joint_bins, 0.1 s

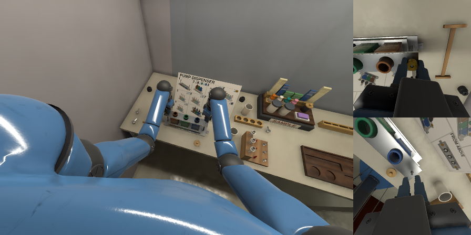R joints -21 28 80 0 -107 -38, 563 -30 974, 0 0 -100, 86 -51 0, 14. L joints 3 22 83 0 -104 164, 564 242 936, 0 0 -100, 22 98 0, 23. Torso joints 777. Base. Head 18 58. Camera 96 21 1688, 50 16 -85, 31 -95 0

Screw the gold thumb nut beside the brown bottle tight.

128 128 128 128 128 128 39 128 128 128 128 128 85 39 128 128 128 128 128 128
